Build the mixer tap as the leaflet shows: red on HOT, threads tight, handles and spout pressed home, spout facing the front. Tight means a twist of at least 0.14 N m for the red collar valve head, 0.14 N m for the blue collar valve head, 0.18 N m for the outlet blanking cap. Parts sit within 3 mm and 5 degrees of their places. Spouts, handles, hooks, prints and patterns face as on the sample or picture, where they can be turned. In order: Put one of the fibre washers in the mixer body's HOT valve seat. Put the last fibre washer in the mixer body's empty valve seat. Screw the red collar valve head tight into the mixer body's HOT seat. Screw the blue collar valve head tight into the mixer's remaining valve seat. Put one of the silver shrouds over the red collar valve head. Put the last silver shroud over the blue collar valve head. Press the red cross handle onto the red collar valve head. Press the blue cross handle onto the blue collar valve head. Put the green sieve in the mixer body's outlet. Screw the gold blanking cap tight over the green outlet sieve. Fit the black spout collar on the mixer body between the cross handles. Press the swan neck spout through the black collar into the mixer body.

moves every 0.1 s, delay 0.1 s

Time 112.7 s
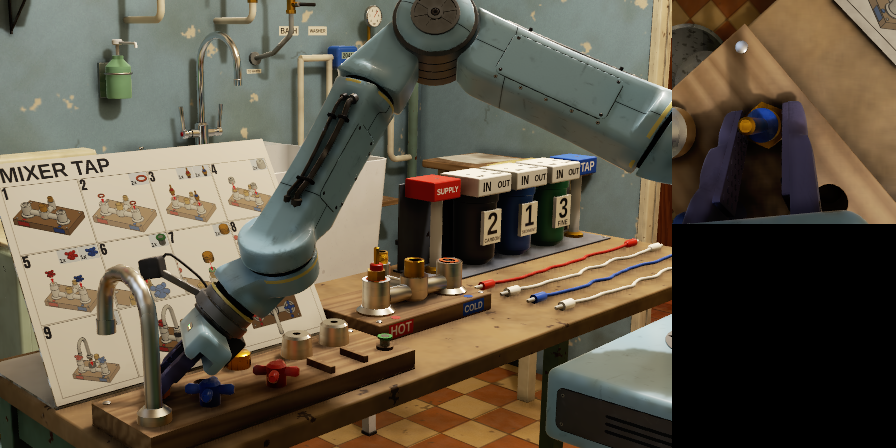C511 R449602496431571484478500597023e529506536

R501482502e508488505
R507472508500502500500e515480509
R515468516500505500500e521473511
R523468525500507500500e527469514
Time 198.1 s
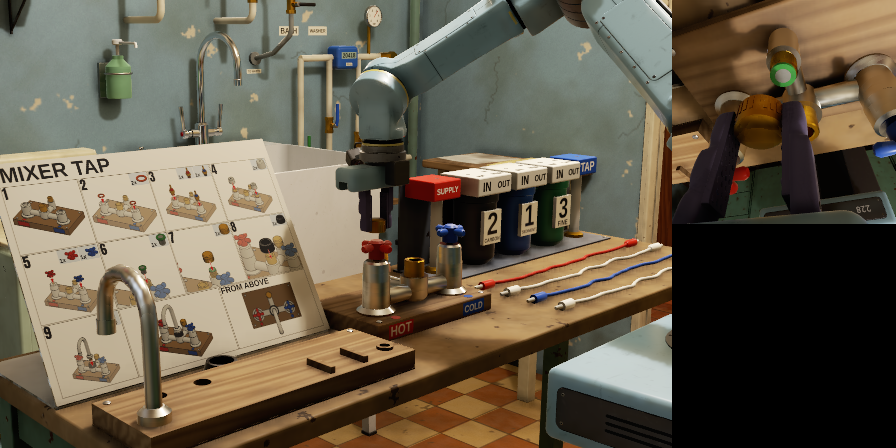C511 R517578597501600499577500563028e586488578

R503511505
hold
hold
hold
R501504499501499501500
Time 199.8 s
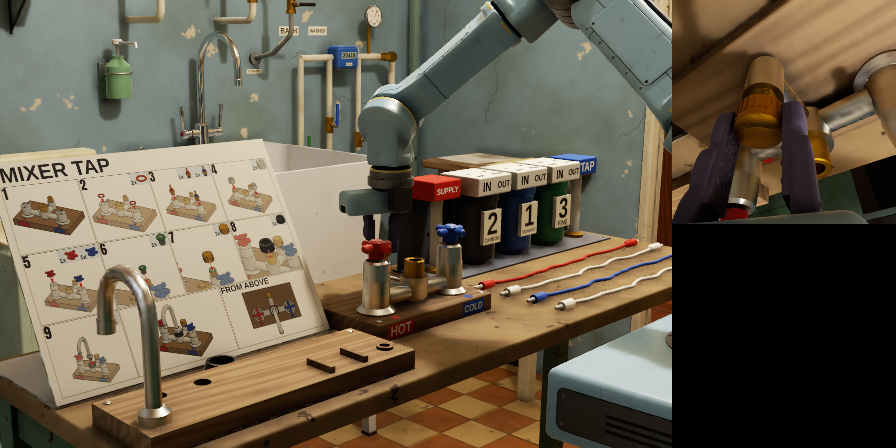C511 R520588599501600500592499538028e582489577

R499501492499554500500
R497501492499555500500
R496501493500557500500
R495501493500558500500
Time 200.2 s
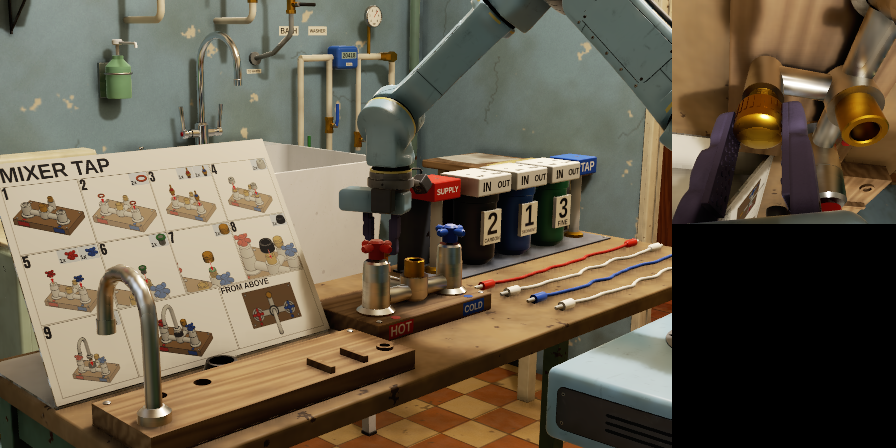C511 R520588596501600499587499451028e577485571

R493501494499558501500
R492501496499559501500
R492501497500558500500
R492501499500558500500
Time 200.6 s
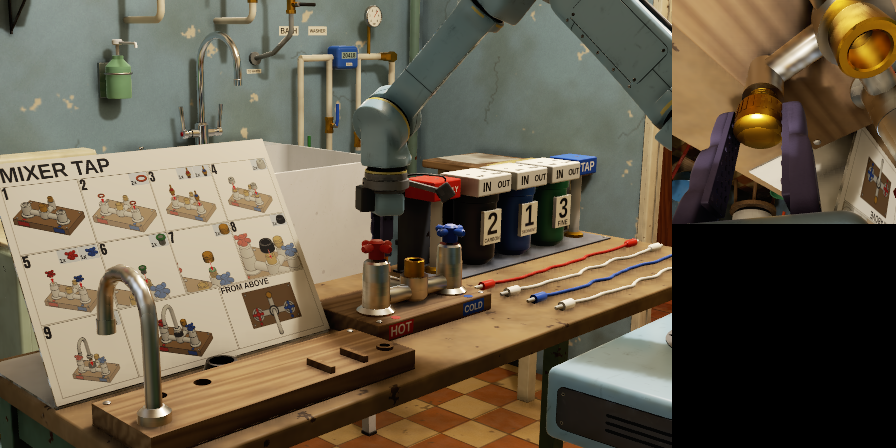C511 R518588594499600499530499405028e570482564

R492501500499558501500
R492501502499559501500
R493501503499559501500
R494501504499559501500
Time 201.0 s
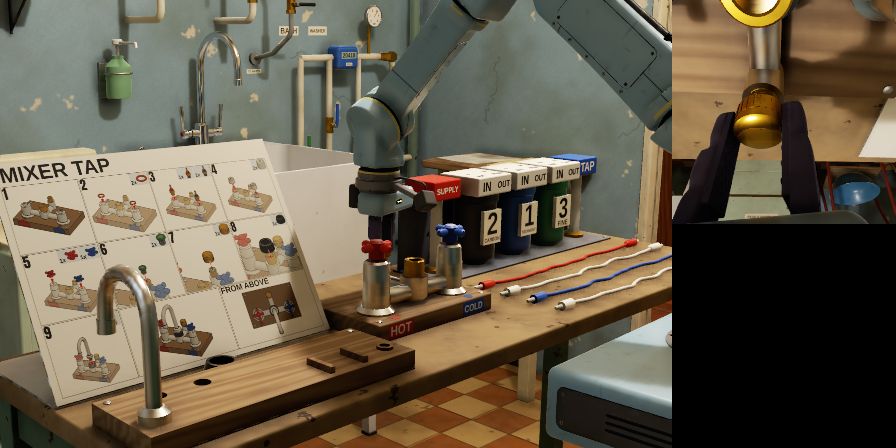C511 R515589595499600500447499415028e563482558

R496501505499559501500
R497501506499559501500
R499501506499559501500
R500501506499558501500
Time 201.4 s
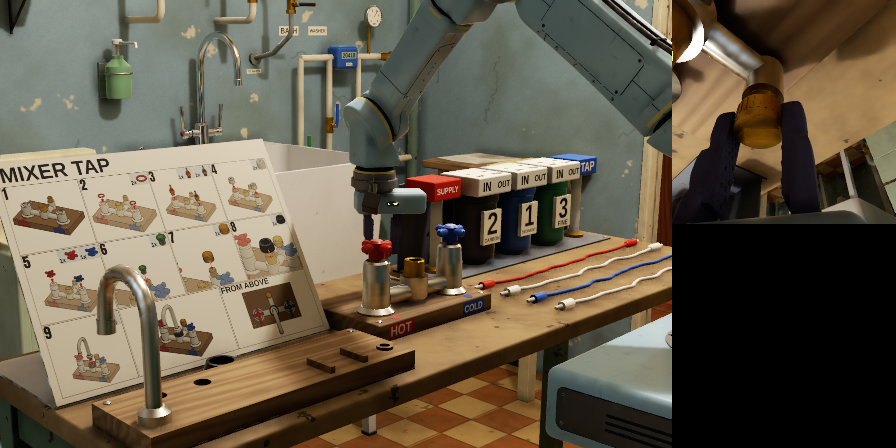C511 R514589598499600501400499497028e555483552

R502501505500558501500
R503501505500559501500
R504501504500559501500
R505501503500558501500
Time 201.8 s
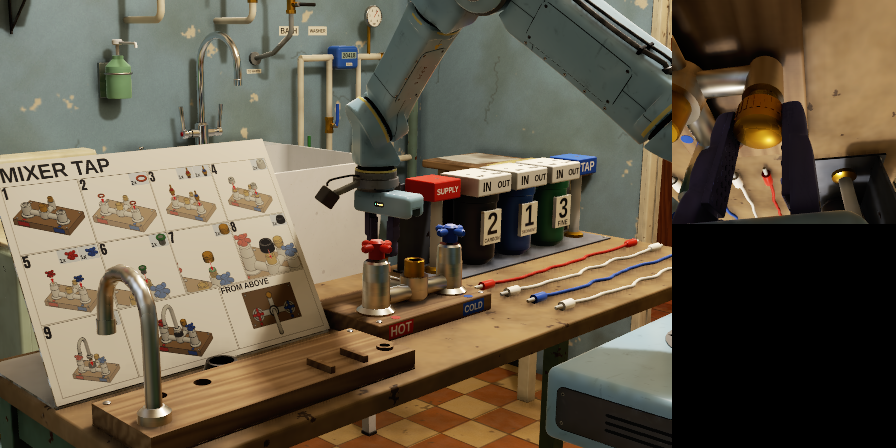C511 R515589601500600501432499574028e548486546

R506501501500559501500
R506501500500559501500
R506501498500558501500
R506501497500557501500
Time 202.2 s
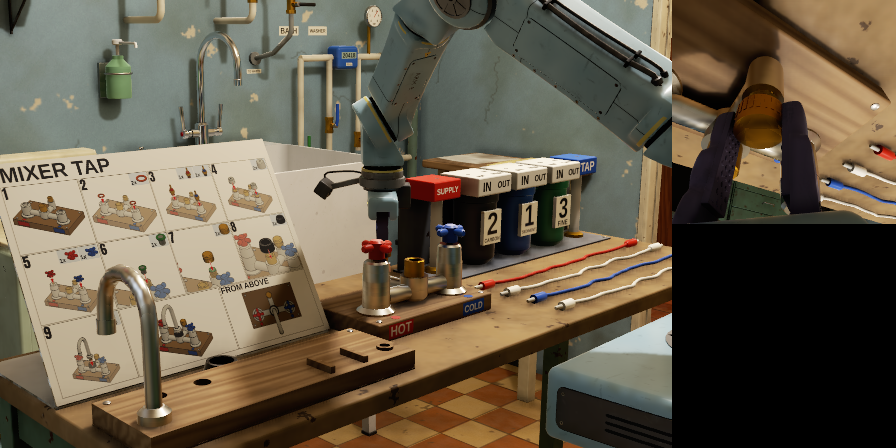C511 R518589601501600501513499599028e542489540

R505501495500558500500
R505501494500558500500
R503501494500545500500
R501501496500522500500
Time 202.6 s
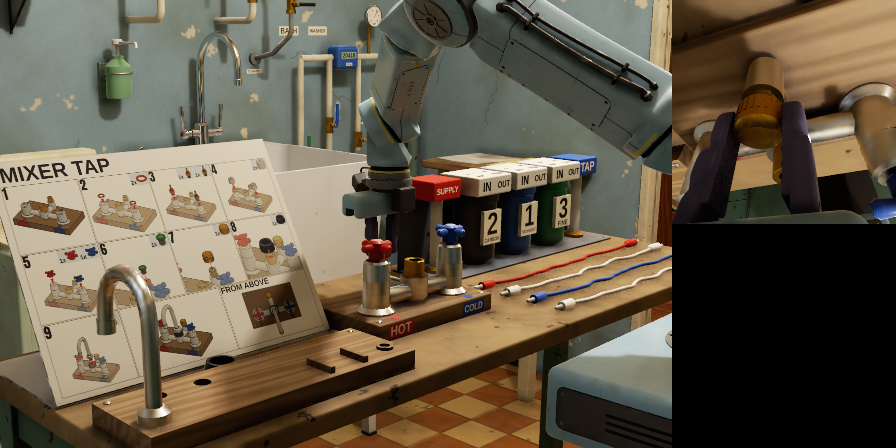C511 R520589600501600500578499563028e535494532

hold
hold
R499501499500499500510
R499501499500499500509
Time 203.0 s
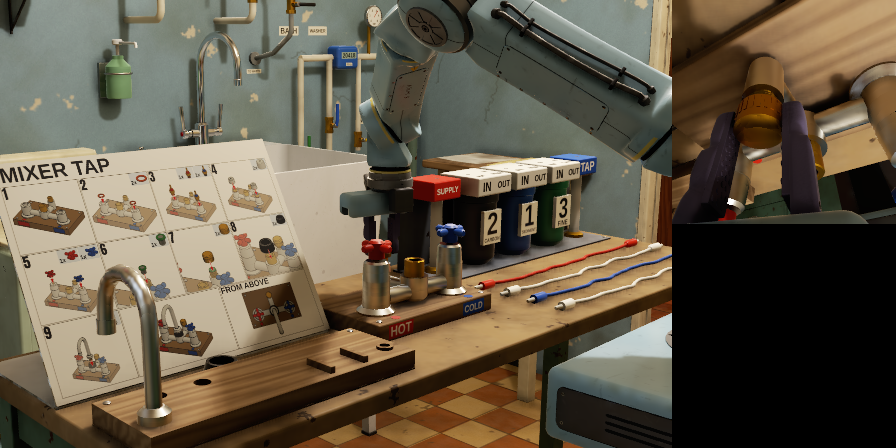C511 R521589599501600500589499547028e533496530

hold
hold
R499500499500498500500
R500500501500490501500
